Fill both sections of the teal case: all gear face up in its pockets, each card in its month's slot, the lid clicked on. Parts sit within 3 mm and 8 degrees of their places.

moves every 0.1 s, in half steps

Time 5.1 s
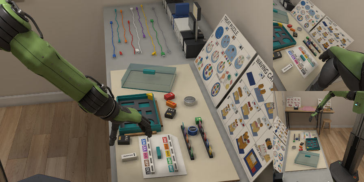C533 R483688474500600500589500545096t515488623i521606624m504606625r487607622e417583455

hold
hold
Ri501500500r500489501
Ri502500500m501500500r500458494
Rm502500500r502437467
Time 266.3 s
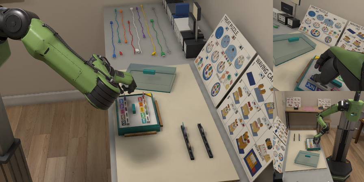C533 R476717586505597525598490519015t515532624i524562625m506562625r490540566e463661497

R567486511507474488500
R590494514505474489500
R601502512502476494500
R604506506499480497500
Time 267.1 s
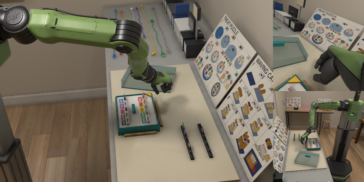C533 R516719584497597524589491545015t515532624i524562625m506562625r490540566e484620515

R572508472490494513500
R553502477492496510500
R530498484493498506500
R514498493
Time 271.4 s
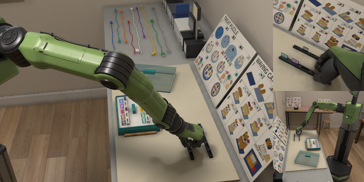C533 R537731511498598521599500511013t515533624i524561625m506561625r490540566e478626473

Rt500505500i500495500m500495500
Rt500505500i500495500m500495500
Rt500504500i500495500m500495500
Rt500505500i500495500m500495500
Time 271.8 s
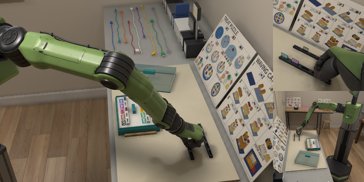C533 R537731511498598521599500511001t515539625i524555625m506554626r490540566e478626473

Rt500501500i500499500m500499500
Rt501506498i499498499m500498498r500500499
Rt501509496i499497498m500497497r500500497
hold
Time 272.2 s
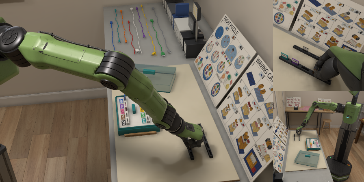C533 R537731511498598521599500511000t515540624i524554625m506553625r490540565e478626473

Rt501509497i499495498m500495498r500500497
R498494500r500500497e500494500
R498480500r500500497e500480500
R500464500i499496499r500500497e500464500
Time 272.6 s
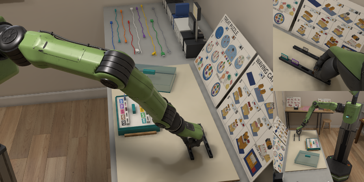C533 R537730511498598521599500511000t515540624i524554625m507553625r490540561e478624473

R500454500e500458500
R498456500r500501497e500456500
R498470500e500468500
Re500486500
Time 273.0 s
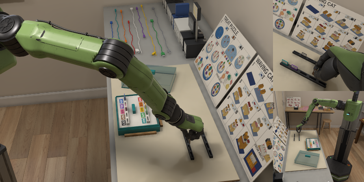C533 R537721511498598521599500511000t515540624i524554625m507553625r490541557e478616473

R500498500r500501499
hold
hold
Rr500501499
R500498500
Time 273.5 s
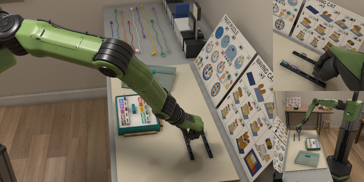C533 R537721511498598521599500511000t515540624i524554625m507553625r490542556e477616473

R500490500e500490502
R500480500e500478502
R498476500e500476500
R498486500
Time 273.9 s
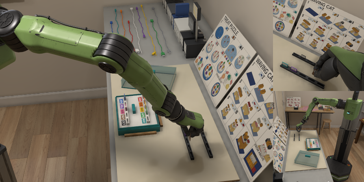C533 R537717511498598521599500511000t515540624i524554625m507553625r490543556e478612473

hold
hold
hold
hold
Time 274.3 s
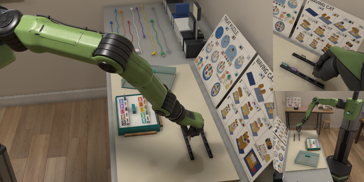C533 R537717511498598521599500511000t515540624i524554625m507553625r490543556e477612473

R468504526504496494500
R435508551506492488500
R415508567506492486500
R413504567506494488500
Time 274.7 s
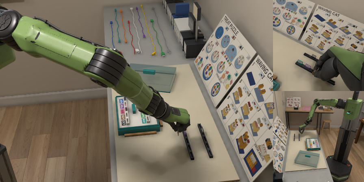C533 R524719521504597524599492515000t515540624i524554625m507553625r490543556e473619465

R411502569504496490500
R411500569504498490500
R411496569502500492500
R411492567
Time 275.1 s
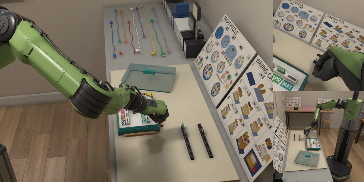C533 R506718536510596526598486515000t515540624i524554625m507553625r490543556e461637457

R411488565500500500500
R411486565498500502500
R411484563496500506500
R413482559496498508500
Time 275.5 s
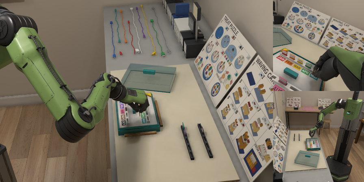C533 R488715549508597524598488515000t515540624i524554625m507553625r490543556e446661459

R427484547496498510500
R444488535496498508500
R466494522498498506500
R484498510
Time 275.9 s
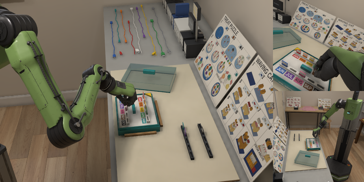C533 R478712555503598522598493517000t515540624i524554625m507553625r490543556e436674467

hold
hold
hold
R498518502500498502500
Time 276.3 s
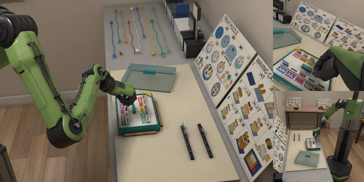C533 R477713556503598522598494517000t515540624i524554625m507553625r490543556e436674468

R496534502500498504500
R498538502500498506500
R500534500
R500528500
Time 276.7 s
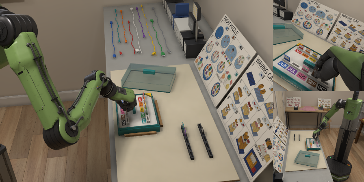C533 R477720556499598522598497518000t515540624i524554625m507553625r490543556e432677469

R500520500500500502500
R500514500
R500510500
R500506500500500500500
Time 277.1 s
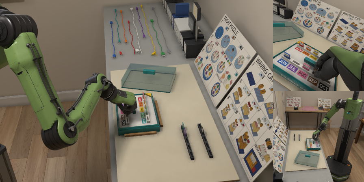C533 R477723556498598522598498518000t515540624i524554625m507553625r490543556e431678469

hold
hold
hold
Rt500504499i500498499m499497499
Rt500501500i500499500m500499500
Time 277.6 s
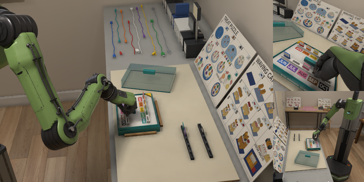C533 R477723556498598522598498518000t515540624i524554625m506553625r490543556e431678469

Rt500499500i500502500m500502500
Rt500498500i500503500m500503500
Rt500496500i500504500m500504500
Rt500494500i500506500m500507500r500499502
